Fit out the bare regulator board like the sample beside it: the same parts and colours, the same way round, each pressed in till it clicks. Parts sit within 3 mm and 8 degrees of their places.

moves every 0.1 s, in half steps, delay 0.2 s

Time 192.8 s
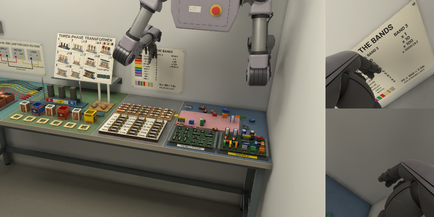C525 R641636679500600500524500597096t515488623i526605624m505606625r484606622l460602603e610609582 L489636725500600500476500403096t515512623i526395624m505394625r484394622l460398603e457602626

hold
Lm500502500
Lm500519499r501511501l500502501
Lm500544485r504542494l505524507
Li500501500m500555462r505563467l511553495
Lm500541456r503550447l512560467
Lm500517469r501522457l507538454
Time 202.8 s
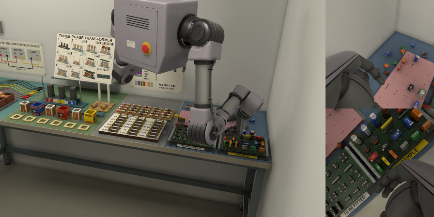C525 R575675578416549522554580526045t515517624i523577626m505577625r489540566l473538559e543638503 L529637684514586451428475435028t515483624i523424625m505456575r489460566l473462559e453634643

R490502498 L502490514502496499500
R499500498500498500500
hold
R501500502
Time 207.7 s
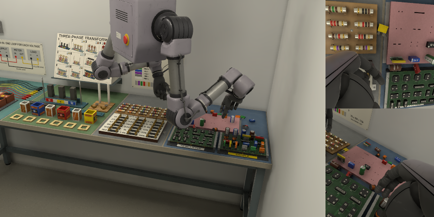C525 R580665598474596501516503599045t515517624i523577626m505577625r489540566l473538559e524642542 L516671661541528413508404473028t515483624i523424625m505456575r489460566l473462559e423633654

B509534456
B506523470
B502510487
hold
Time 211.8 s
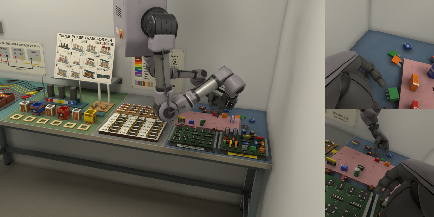C525 R576665600474597505531503595045t515517624i523577626m505577625r489540566l473538559e509642556 L591703696510578438406487468020t515478624i523429625m505456574r489460566l473462560e495636683

L513526485
L503522492
L502516495
L499514492
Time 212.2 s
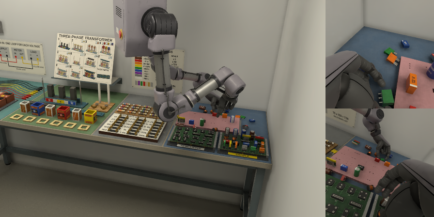C525 R576665600474597505531503595045t515517624i523577626m505577625r489540566l473538559e509642556 L595709692510578438406487469021t515478624i523429625m505456574r489460566l473462560e502634682

L496510491500500500500t499499500i500502500
Li500504500
L499502498
Li500504500
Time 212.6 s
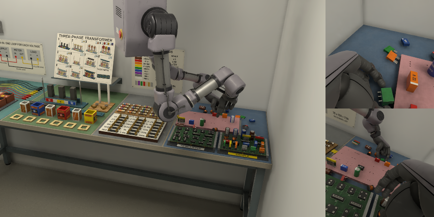C525 R576665600474597505531503595045t515517624i523577626m505577625r489540566l473538559e509642556 L595710691509578438406487469019t514477624i523430625m505456574r489460566l473462560e503633682

Li500504500
Li500504500
Li500504500
Li500504500
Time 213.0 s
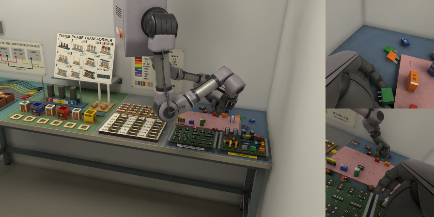C525 R576665600474597505531503595045t515517624i523577626m505577625r489540566l473538559e509642556 L596710691509578438406487469016t514477624i522435625m505456574r489460566l473462560e504633682

Li500504500
Li500504500
Li500504500
Lt501498500i500502499
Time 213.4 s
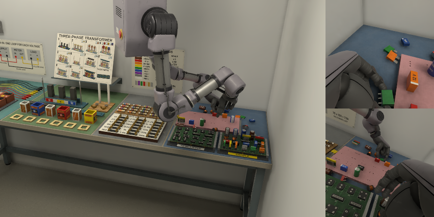C525 R576665600474597505531503595045t515517624i523577626m505577625r489540566l473538559e509642556 L596710691509578438406487469014t514477624i522439625m505456574r489460566l473462560e504633682

Lt501493499i499506498m500500498r500500498l500500498
Lt502488498i499510496m500500497r500500497
Lt501490498m500500497l500500497
Lt501495499i499505498m500500497r500500497
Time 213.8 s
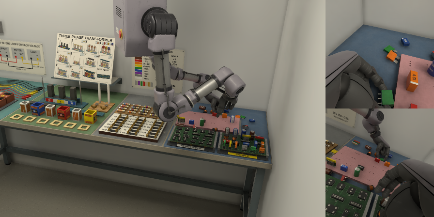C525 R576665600474597505531503595045t515517624i523577626m505577625r489540566l473538559e509642556 L595710691509578438406487469012t514475624i522441625m505456573r489460565l473462559e504633682

Lt502497500i500504499m500500497r500500497l500500498
Lm500500497l500500498
Lm500500497r500499497l500500498
R505500511507500497500t500503500i500496500m500496500 L499494498t501496499m500500497l500499498
R511502530521502493500t500505500i499494500m500495500 L500484500
